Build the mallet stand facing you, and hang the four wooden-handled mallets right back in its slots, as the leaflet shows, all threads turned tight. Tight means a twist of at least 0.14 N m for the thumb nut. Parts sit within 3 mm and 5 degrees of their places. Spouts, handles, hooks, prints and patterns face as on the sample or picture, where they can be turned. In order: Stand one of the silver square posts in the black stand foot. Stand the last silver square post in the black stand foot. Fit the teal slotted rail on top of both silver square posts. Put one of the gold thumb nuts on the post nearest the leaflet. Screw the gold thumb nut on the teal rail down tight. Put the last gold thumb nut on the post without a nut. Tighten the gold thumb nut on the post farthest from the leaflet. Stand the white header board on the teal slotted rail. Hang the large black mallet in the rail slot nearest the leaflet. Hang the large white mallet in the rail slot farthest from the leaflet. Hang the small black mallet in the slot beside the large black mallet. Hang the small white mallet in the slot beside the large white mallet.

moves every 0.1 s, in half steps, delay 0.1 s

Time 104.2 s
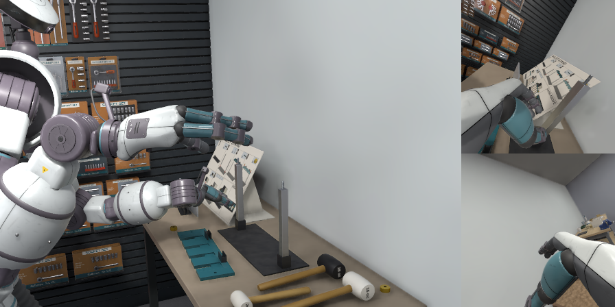C513 R494542457584533542552465422119t521486652i530630654m506630655e363626460 L491643678578552535539503408040t521472653i530412655m505411654e354642670

L485504474509532523500t500511500i499489500m500489500e471490544
L488502474511532522500t500512500i500489500m500489500e473486547
L487502472509532523500t500512500i500489500m500489500e475482546
L487504472509534523500t500512500i500488500m500489500e476482548
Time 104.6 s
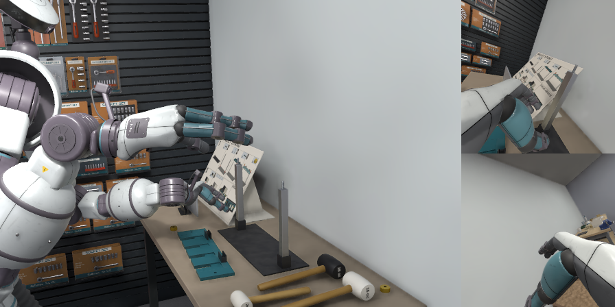C513 R494542458584533542552465422119t521486652i530630654m506630655e364626460 L488645672575562522517514403067t521486654i530398655m505398655e349639678

L487504472509534523500t500512500i500488500m500489500e479480548
L485506474509534523500t501512500i500489500m500489500e483480547
L488502474510532520500t501511500i500489500m500489500e487478547
L488504474508532521500t500511500i500489500m500488500
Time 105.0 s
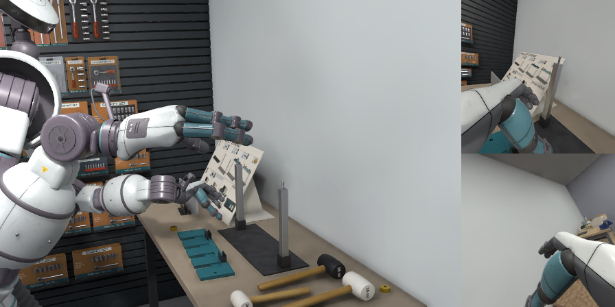C513 R494542458584533542552465422119t521486652i530630654m506630655e364626460 L485646666568572511492522403096t521501654i530383655m505384655e346635688

L489504471509534523500t500511499i500490499m500488500
L489504471509534523500t500510498i500491498m500489500
L489504471509534523500
L489504471509534523500e504470542
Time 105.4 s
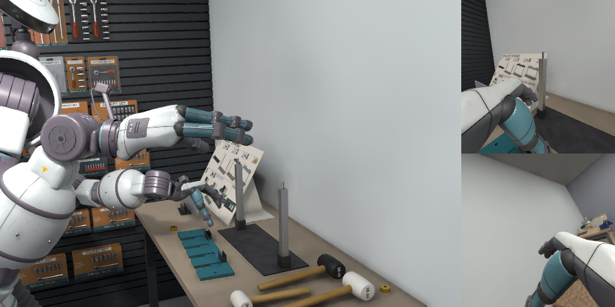C513 R494542458584533542552465422119t521486652i530630654m506630655e364626460 L482648660558582502467526409119t521513652i530371654m505370655e345631695

L490502473509532523500e509470543
L490506473509532523500e511470539
L490506470509534523500e512474533
L490504470509534523500e514472532
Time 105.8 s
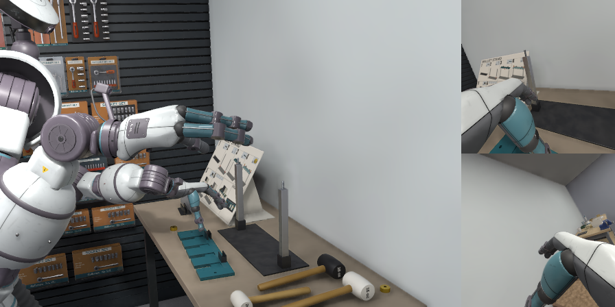C513 R494542458584533542552465422119t521486652i530630654m506630655e364626460 L479649655546589497446525420119t521514652i530370653m505370655e346627701

L490504470509532523500e520474530
L490504470509532523500
L490506470509532523500
L490504470507534522500
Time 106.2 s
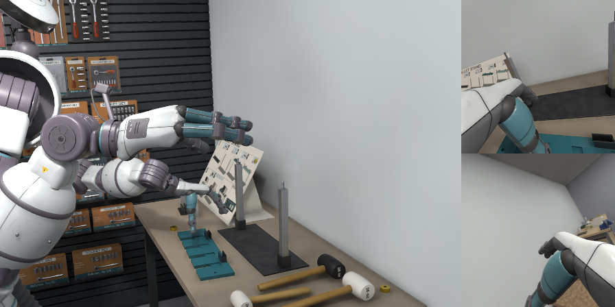C513 R494542458584533542552465422119t521486652i530630654m506630655e363626460 L476650649530595495426521436119t521514652i530370653m505370655e350622707

L489506468507534522500
L489504468509532523500
L489508468509532523500e538476514
L491508472508530521500
